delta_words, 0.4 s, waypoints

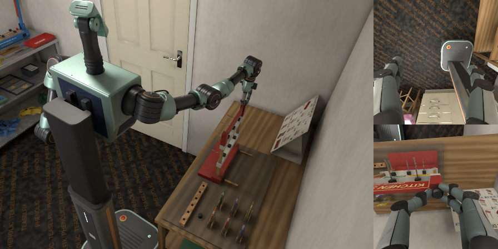R 361 931 1259, 1 100 3, 47 -3 88, 9, tips 0 -13 143, 12 13 145, -12 12 146. L -424 1144 1248, -3 100 2, 81 4 -59, 126, tips 0 75 145, 12 -74 147, -12 -74 147. Base. Camera 1329, 3 66 75, 100 -5 0

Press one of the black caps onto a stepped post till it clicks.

R down 3 near 1 tipnear 1 tipleft 1 close 8t500532480i500471485m500472485 L right 2 away 1 tipaway 0 B500500500
